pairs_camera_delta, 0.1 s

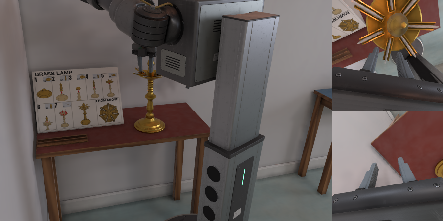R 124 -150 1831, -19 74 65, -15 63 -76, 46. L -93 -191 1516, 0 85 53, 95 17 -26, 40. Base. Camera 1496, 4 -91 -42

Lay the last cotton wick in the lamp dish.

R: position x=+0 y=+0 z=+0 grip=+1 | L: position x=+1 y=-54 z=-19 rotation rx=+5.8 ry=-5.5 rz=-1.9 | base forward=+0 left=+0 turn_left=+0.0
